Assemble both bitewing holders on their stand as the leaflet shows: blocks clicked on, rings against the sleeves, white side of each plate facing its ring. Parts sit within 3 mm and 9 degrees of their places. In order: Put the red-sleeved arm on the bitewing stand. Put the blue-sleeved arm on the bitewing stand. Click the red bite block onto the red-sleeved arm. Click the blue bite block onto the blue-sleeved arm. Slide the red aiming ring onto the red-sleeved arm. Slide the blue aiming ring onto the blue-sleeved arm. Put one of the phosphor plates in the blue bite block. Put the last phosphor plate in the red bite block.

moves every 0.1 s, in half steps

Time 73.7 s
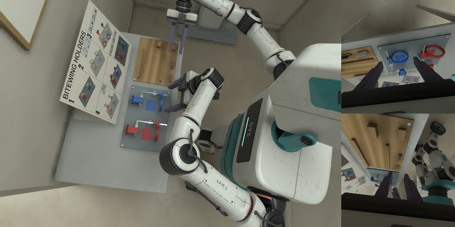C572 R528722390492571430599500488038e602686409 L520722332454589504488498401098e520643264

hold
hold
hold
R500520500500500500492 L498478496502496499500
R500540500500500500484 L494458489506490499500
R500546500 L486466471514474497500
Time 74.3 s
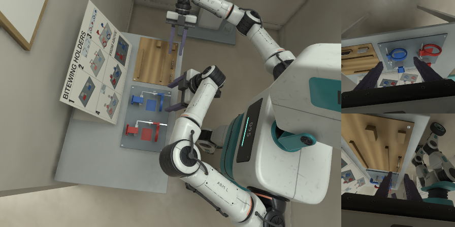C572 R528727390492571430599500488038e602687409 L520717331455589504491500400098e520640262

R498540501 L479486450522456495500
R499526498 L471496434529442495500
L467498424533432493500
L466500421535428492500
L466500421535428492500
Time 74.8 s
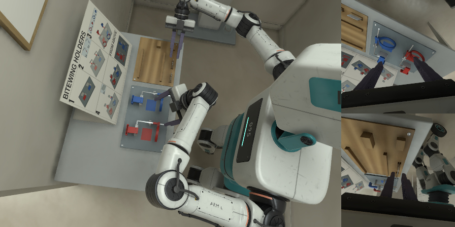C572 R528732390492571430599500488022e603689408 L512715313457590505546526415098e511640242

L466500421533428493500
L466498421533426493500
L466498421532426492500
L466500421532428492500
L466500421532428492500
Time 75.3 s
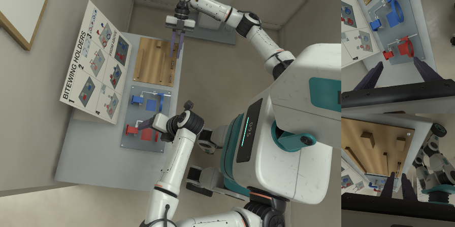C572 R528732390492571430599500488022e603689408 L502715291460592506589540477098e507644215

L466500421530426493500
L466500421530426493500
L466500421529426491500e526516406
L466498421529426491500e532514414
L466498421529426491500e538514420
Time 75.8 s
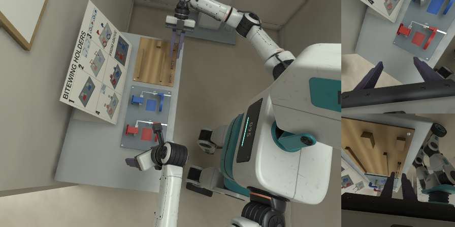C572 R528732390492571430599500488022e603689408 L492714269464593507581528552098e514649189

L466498421527426492500
L466498423526428493500
L472500433524438494500
L476500445519448494500
L482500460513462495500
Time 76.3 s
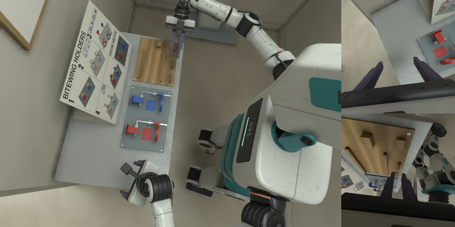C572 R528732390492571430599500488022e603689408 L484714249466594508534504594098e525654171

L488500475508476498500
L493500488504488498500
hold
hold
hold
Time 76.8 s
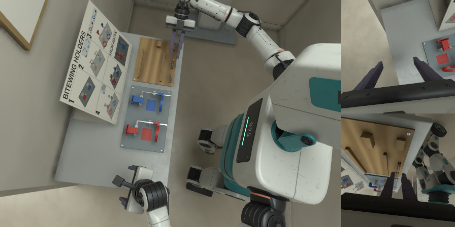C572 R528732390492571430599500488022e603689408 L482714246467594508523500597098e527655169

R498514501
R498528501
R500534500
R500530500500500500478
R498518501
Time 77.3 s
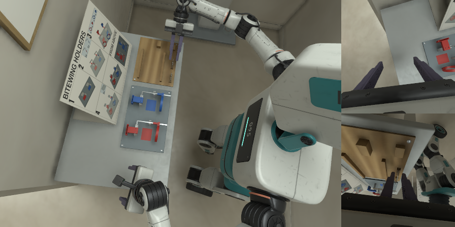C572 R528739390492571430599500489022e602691407 L482714246467594508523500597098e527655169

R498508501
hold
hold
hold
R500484500
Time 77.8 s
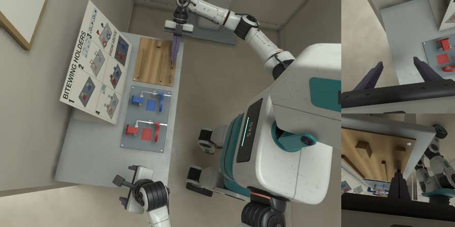C572 R528740390492571430599500488001e602691407 L482714246467594508523500597098e527655169

R500462500
R499438498499498503500
R495426496501492506500
R483444482503476521500
R471472464503460539500
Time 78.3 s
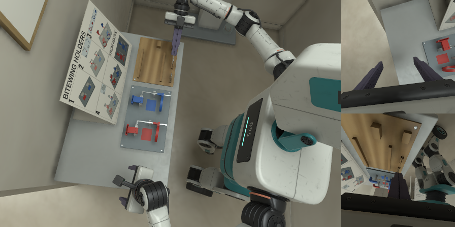C572 R526725389492571430600508497001e600687408 L483714246467594508523500597098e527655169

R463490454506448552500
R460494451506444556500
R457496451504442557500
R457496451505442559500
R460496451505444559500
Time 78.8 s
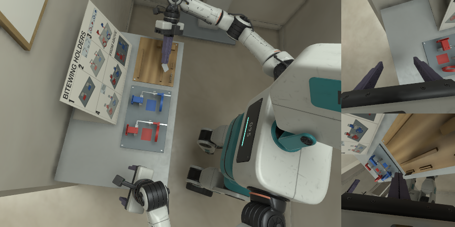C572 R515723375492571430570554547001e591690404 L482714246467594508523500597098e527655169

R460496451507444558500
R458498452507442558500
R457498451507442558500
R459496450507444558500
R460496451507444558500
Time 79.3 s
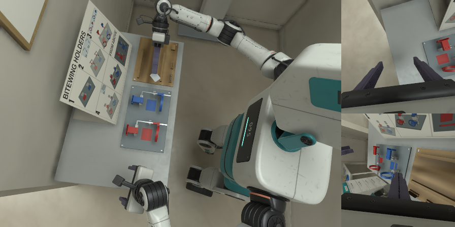C572 R503722361492571430498570571001e581691397 L482714246467594508523500597098e527655169

R460496451505442559500
R457498451505442559500
R457496451507442558500
R460496451507442558500
R460496451507444558500
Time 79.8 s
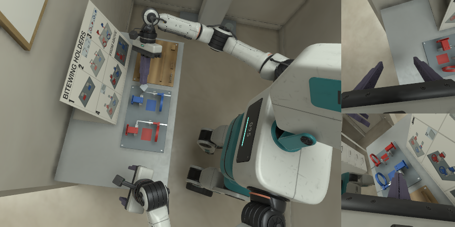C572 R491721347493571430427544552001e569691389 L482714246467594508523500597098e527655169

R459498454507446558500
R463498458506450552500
R471498464505458543500
R479506475503472530500
R488512486502484517500
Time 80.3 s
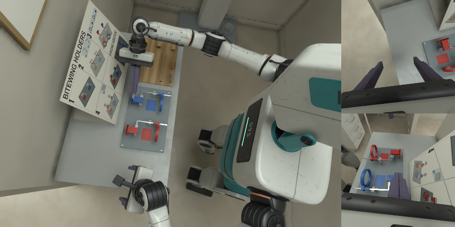C572 R482721337492571430401504516001e562689381 L482714246467594508523500597098e527655169

R495510496502492508500
R497502499
hold
hold
R500504500
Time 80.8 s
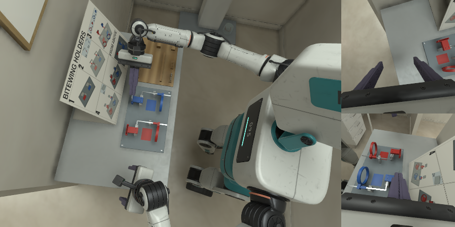C572 R482722336492571430401500512001e561689380 L482714246467594508523500597098e527655169

R500510500
R500512500498500501500
R500510500
hold
R501502502
R501502502
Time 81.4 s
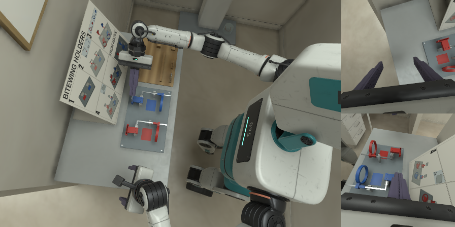C572 R482725336491570429401500512001e562690380 L482714246467594508523500597098e527655169

hold
R502502499
R501502497
R499502498
R497502499
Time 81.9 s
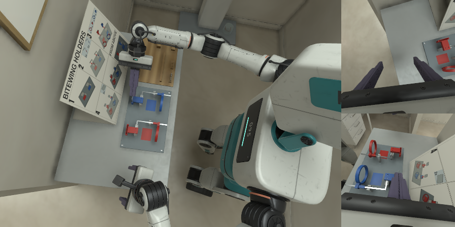C572 R482725336491570429401500512001e562690380 L482714246467594508523500597098e527655169

R498502501
R500504500
hold
hold
hold
R501508502
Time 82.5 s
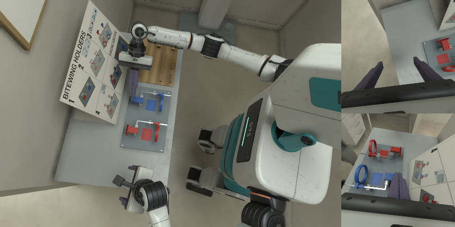C572 R482726336491570429401500512001e562690380 L482714246467594508523500597098e527655169

R501516502
R500520500
R499516498500500500515
R500510500
hold
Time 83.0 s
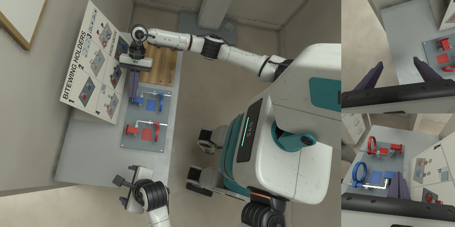C572 R482730336491570429401500512013e562692380 L482714246467594508523500597098e527655169

hold
R499496503
R501482513
R503464521500500500507
R502452520
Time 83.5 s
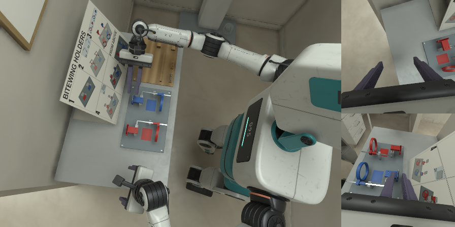C572 R482725339491570429401500512022e562690381 L482714246467594508523500597098e527655169

R502452512
R501470506e496490500
R501490502e497502495
Re498502496
hold
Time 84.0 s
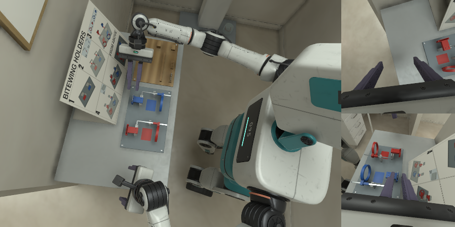C572 R482719341491570429401500512022e561687381 L482714246467594508523500597098e527655169

R504502503502500499500
R521508513506500499500
R543514529512500498500
R570520544520500498500
R589526554526498497500
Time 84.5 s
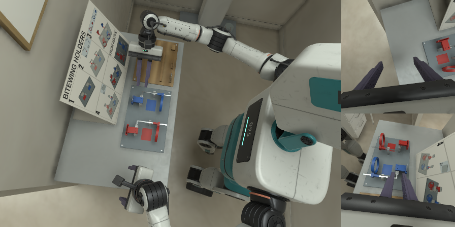C572 R494723348492579439401499512022e569691389 L482714246467594508523500597098e527655169

R596528559528498496500
R597528561528498496500
R600528561527498494500
R595526557527498494500
R573522546522498495500
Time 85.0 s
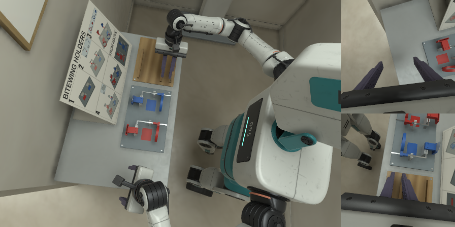C572 R520730364495592462401499512022e592692403 L483714246467594508523500597098e527655169

R552516533514500497500
R528508517507500496500 L499500498
hold
hold
R500500500
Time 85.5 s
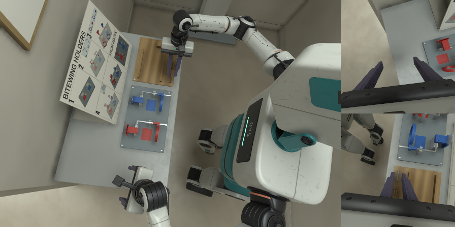C572 R525732367497594466401501512022e598691406 L482714245467594508523500597098e527655168

R501502502
R501514502
R500528500
R498532501
R498528501501500502477
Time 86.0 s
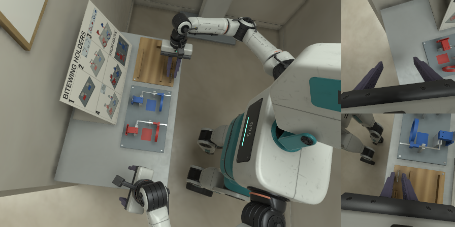C572 R525737368497594466401501511022e599692405 L482714245467594508523500597098e527655168

R500518500
R500508500
hold
hold
hold
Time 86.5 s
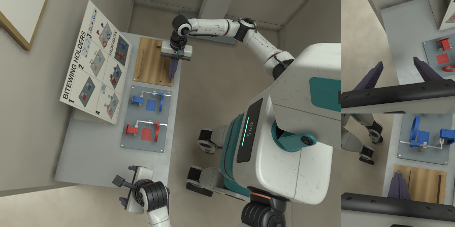C572 R525739368496594467401500511001e599693405 L482714245467594508523500597098e527655168

R501484502
R501462502
R500434500
R497416495e479464507
R484412475e461452503
